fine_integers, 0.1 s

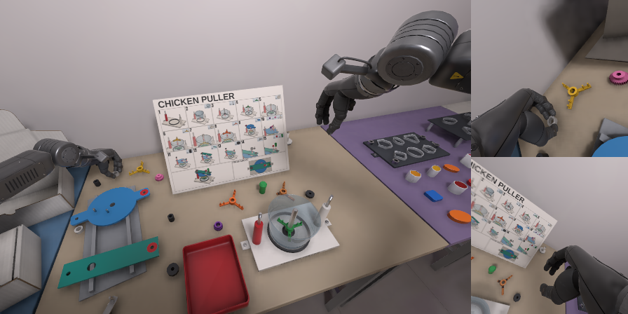R 521 -179 286, 5 1 -100, 98 18 5, 24, tips 15 27 125, 24 67 125, 6 66 126, -10 40 66, -21 39 59. L 562 494 19, 5 -1 -100, -100 1 -5, 14, tips 15 -32 124, 24 -61 125, 6 -63 125, -9 -40 59, -21 -39 53. Base. Camera 86 9 548, 75 6 -66, 8 -100 0
52111,-17896,28614,19904,23868,595,2398,1472,2735,12460,2385,6663,12508,624,6605,12563,-957,4008,6575,-2104,3936,5941,56239,49415,1922,-21899,22073,-614,1437,1539,-3243,12354,2360,-6102,12473,566,-6259,12477,-937,-3989,5881,-2092,-3926,5334,0,0,0

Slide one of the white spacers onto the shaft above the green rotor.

52080,-17902,28633,19913,23876,606,2379,1487,2737,12464,2386,6657,12510,625,6598,12566,-959,4009,6575,-2084,3938,5956,55108,47524,4142,-21487,22431,-519,17,1593,-4021,12101,2314,-5781,12379,553,-5725,12286,-1041,-4099,5755,-2092,-4038,5193,-10,-2,0
